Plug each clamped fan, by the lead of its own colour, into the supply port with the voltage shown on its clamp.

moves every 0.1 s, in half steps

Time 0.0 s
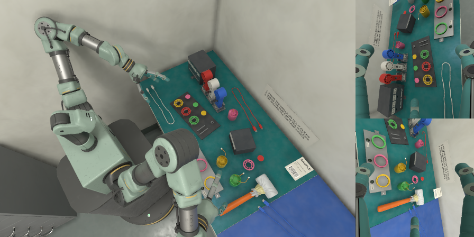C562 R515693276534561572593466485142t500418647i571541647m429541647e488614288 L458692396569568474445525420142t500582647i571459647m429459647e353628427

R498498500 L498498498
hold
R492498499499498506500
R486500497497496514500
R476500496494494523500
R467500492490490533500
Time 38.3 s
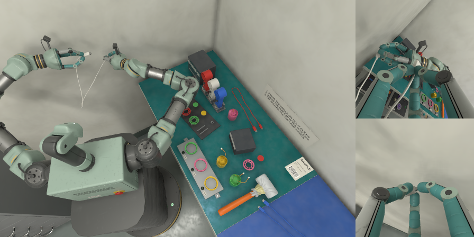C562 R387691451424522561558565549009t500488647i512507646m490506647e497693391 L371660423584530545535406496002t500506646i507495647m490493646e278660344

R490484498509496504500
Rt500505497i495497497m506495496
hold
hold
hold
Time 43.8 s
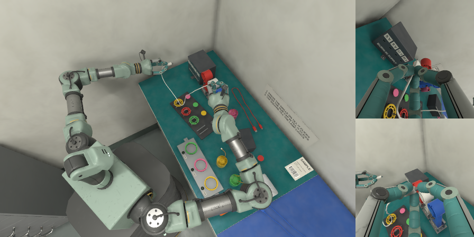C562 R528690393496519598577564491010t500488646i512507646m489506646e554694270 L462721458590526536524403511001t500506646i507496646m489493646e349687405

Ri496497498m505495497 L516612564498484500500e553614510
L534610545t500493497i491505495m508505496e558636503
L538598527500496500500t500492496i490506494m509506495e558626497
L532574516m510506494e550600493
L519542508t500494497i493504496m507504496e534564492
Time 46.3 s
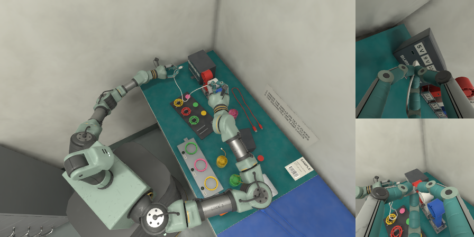C562 R528690393496519598577564491010t500487646i512507646m489505647e554694270 L478754479588521543518402510001t500506646i506497646m489494646e380732400

L538528526t500493496i490505495m509505495
L532514516502498498500i492505495m508505496
L523502508t500494497i493504496m507504497
hold
hold
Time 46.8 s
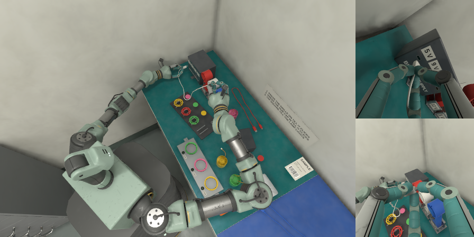C562 R528690393496519598577564491010t500487646i512507646m489505647e554694270 L484759483588519544516402509001t500506646i506497646m489494646e395734398

Lm507504496
hold
hold
hold
hold
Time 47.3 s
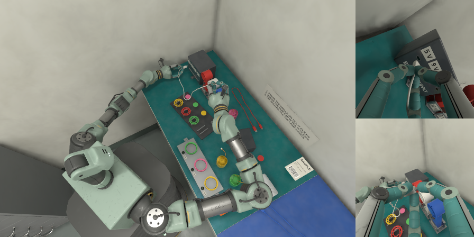C562 R528690393496519598577564491010t500487646i512507646m489505647e554694270 L484759483588519544516402509001t500506647i506497646m489494646e395734398

L497494495
hold
L497494495
hold
L499494496
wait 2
L501494496
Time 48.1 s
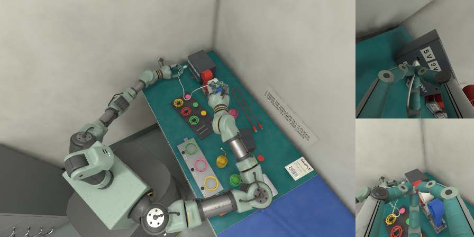C562 R528690393496519598577564491010t500487646i512507646m489505647e554694270 L484758483588519544516402509001t500506647i506497646m489494646e395734398

L505496497502500500500
L509496498
L511496498
L510494500
L508494500
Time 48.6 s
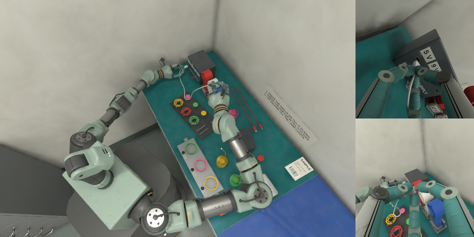C562 R528690393496519598577564491010t500487646i512507646m489505647e554694270 L486758484588519545517402509001t500506647i506497646m489494646e398733398

L508494500
L508494500
L508494500
L508492500
L506492499
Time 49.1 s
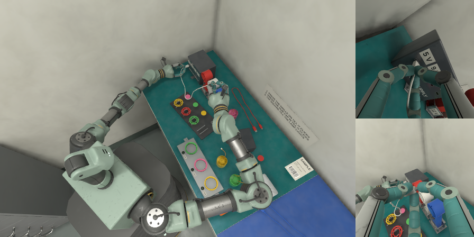C562 R528690393496519598577564491010t500487646i512507646m489505647e554694270 L488758485588519545517402508001t500506646i506497646m489494646e403731398

L509492498
L511492498t500493496i491505495m509505495
L513490496t500492496i490506494m510506495
L515488497502500500500
L517488495t500492496
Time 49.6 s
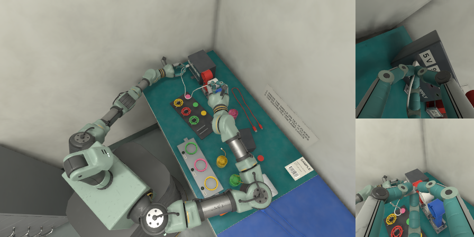C562 R528689393496519598577564491010t500487646i512507646m489505647e554694270 L488758485587519545517402509000t500505646i506497646m489494646e406728398

L520486494
L522484494
L520486492
L522482492e550458503
L526480491e555452502
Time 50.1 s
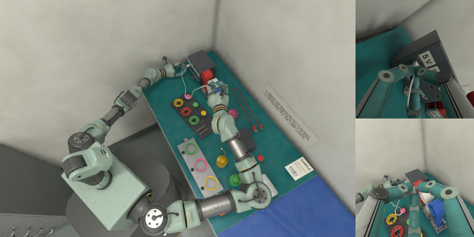C562 R527689393496519598577564491010t500487646i512507646m489505647e554694270 L489758486587520545518402508000t500505646i506497645m489493646e411724398

L501496494500500500500e502500500
L500494492
hold
L501494492
hold
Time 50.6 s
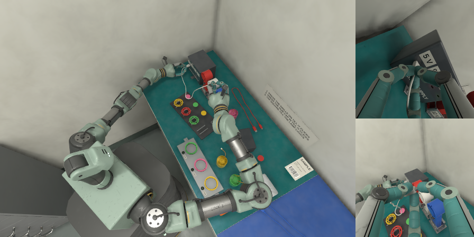C562 R528690393496519598577564491010t500487646i512507646m489505647e554694270 L489758486587520544518402508000t500505646i506497645m489494646e408727398

hold
hold
L502492490500500498500
hold
L498492491
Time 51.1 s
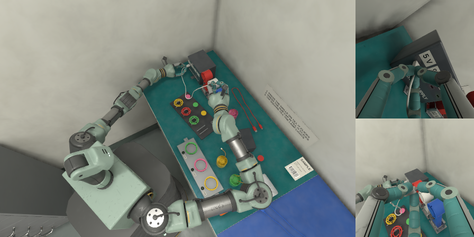C562 R528690393496519598577564491010t500487646i512507646m489505647e554694270 L489758486587519545517402508000t500505646i506497646m489494646e408727398

hold
hold
Lt500495497i493503496m507505496
L498494491t500494497i492504496m508505496
Lt500493496i491505495m510506495
Lt500494496i492504495m508505495
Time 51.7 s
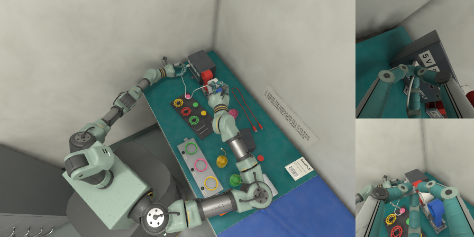C562 R528690393496519598577564491010t500487646i512507646m489505647e554694270 L489758486587519545517402508000t500505646i506497646m489494646e407728398

Lt500495497i492504496m507505496
hold
L496494491
Lt500494497
L494494491
Lt500493497i491504495m509506495
Lt500492496i490505494m510506494
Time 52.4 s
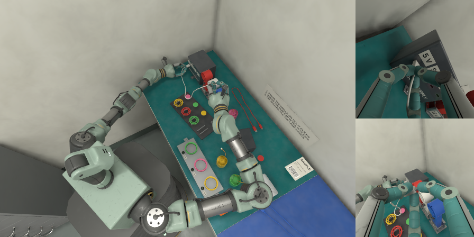C562 R528690393496519598577564491010t500487646i512507646m489505647e554694270 L489758485588519544517402508000t500505646i506498646m489494646e406729398

Li489505494m511506494
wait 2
L495494493t500493496i490505494m510506494
Lt500500498i497501497m505503497
Lt500509499i505496499m499499499
Lt500512500i510493500m495497500
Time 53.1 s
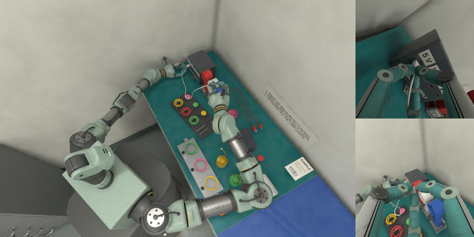C562 R528690393496519598577564491010t500487646i512507646m489505647e554694270 L489758485588519544517402508005t500509645i508496645m489493646e406729398

Lt500512501i510493501m495497500
Lt500506501i507495501
Li503498501
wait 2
Li499500500
hold
